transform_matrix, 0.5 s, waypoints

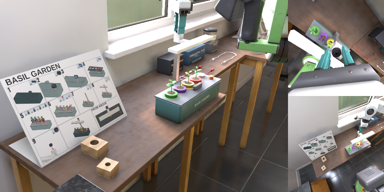R 732 -192 333, 0 0 -100, 57 -82 0, 38. Base. Camera 423 976 604, 33 -83 -44, -93 -38 2
matrix: 0.821 0.571 0.001 0.732 0.571 -0.821 0.004 -0.192 0.003 -0.002 -1.000 0.333; gripper: 0.038
base: 0.000 0.000 0.000

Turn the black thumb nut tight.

matrix: 0.161 0.987 -0.002 0.732 0.987 -0.161 0.004 -0.192 0.004 -0.002 -1.000 0.333
